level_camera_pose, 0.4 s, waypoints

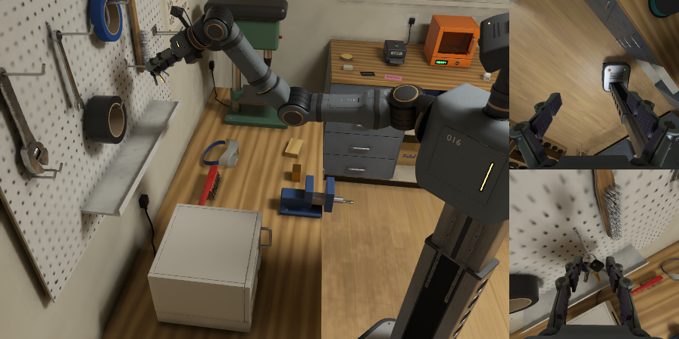R -258 497 1100, -76 60 27, 53 31 79, 42. L 486 634 360, 0 100 0, -61 0 79, 106. Camera 1146, 1 62 79, 100 -1 0
R435624525424560527553531579042 L621658340500600500439500579106

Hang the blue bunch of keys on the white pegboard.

R432627526416546529547534581033
